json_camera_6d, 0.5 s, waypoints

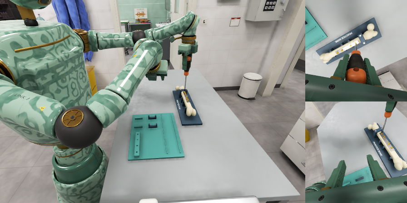R 15 -109 670, 14 21 97, 99 6 -16, 50. L 180 -186 794, 6 83 55, 65 -45 62, 33. Base. Camera 1345, -3 -84 -54
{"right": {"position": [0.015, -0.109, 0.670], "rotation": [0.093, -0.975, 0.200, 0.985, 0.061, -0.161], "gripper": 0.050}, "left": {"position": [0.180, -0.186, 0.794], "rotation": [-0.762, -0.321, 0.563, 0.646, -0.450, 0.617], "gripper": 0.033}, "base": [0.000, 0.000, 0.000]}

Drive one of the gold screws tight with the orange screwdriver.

{"right": {"position": [0.015, -0.109, 0.671], "rotation": [0.097, -0.974, 0.205, 0.985, 0.065, -0.158], "gripper": 0.050}, "left": {"position": [0.180, -0.190, 0.792], "rotation": [-0.955, 0.209, -0.208, -0.288, -0.515, 0.807], "gripper": 0.000}, "base": [0.000, 0.000, 0.000]}
